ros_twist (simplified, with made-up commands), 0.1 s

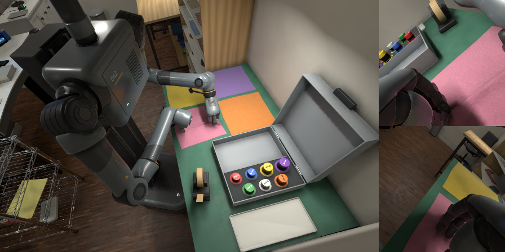R 213 112 776, 0 0 -100, -40 92 0, 41, tips 16 18 123, 26 75 124, 6 75 125, -13 41 66. L 362 171 776, 0 0 -100, -40 92 0, 0, tips 17 -48 121, 25 -60 124, 6 -60 123, -13 -41 59. Base. Camera 476 -449 1599, -22 55 -80, 97 19 -13

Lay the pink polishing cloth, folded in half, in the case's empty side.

right_twist: {linear: {x: 0.000, y: 0.000, z: 0.000}, angular: {x: 0.00, y: 0.00, z: 0.00}}
right_gripper: {position: 0.041}
right_thumb: {thumb_x: 0.000, thumb_y: 0.000, thumb_z: 0.000}
right_index: {index_x: 0.000, index_y: 0.000, index_z: 0.000}
right_middle: {middle_x: 0.000, middle_y: 0.000, middle_z: 0.000}
right_ring: {ring_x: 0.000, ring_y: 0.000, ring_z: 0.000}
left_twist: {linear: {x: 0.000, y: 0.000, z: 0.000}, angular: {x: 0.00, y: 0.00, z: 0.00}}
left_gripper: {position: 0.041}
left_thumb: {thumb_x: 0.013, thumb_y: 0.005, thumb_z: 0.002}
left_index: {index_x: 0.002, index_y: -0.033, index_z: -0.007}
left_middle: {middle_x: 0.000, middle_y: -0.030, middle_z: -0.008}
left_ring: {ring_x: 0.002, ring_y: 0.001, ring_z: 0.014}
cmd_vel: {linear: {x: 0.000, y: 0.000}, angular: {z: 0.00}}
